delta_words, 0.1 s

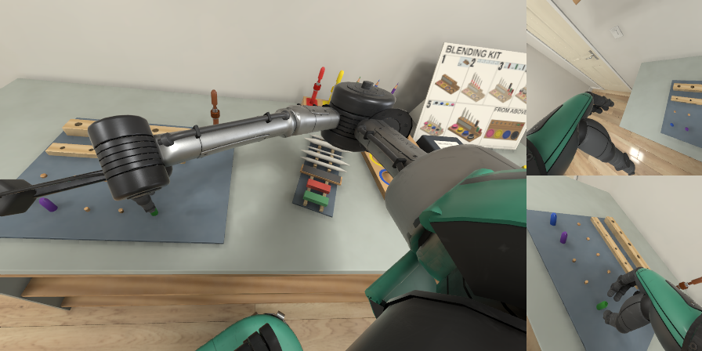R -179 346 218, -2 100 -1, -51 0 86, 23, tips 15 28 124, 24 66 126, 7 66 126, -10 40 66, -22 39 60. L -453 -76 97, 0 100 0, 76 0 -65, 96, tips 15 12 123, 21 -106 124, 4 -106 125, -13 -107 122, -28 -104 102. Base. Head -32 39. Camera 1214, 9 76 65, 99 -11 0

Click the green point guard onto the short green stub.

R left 1 down 3 away 1 tipaway 0t500500500m500500500r500500500l500500500 L right 0 B500500500 E500500
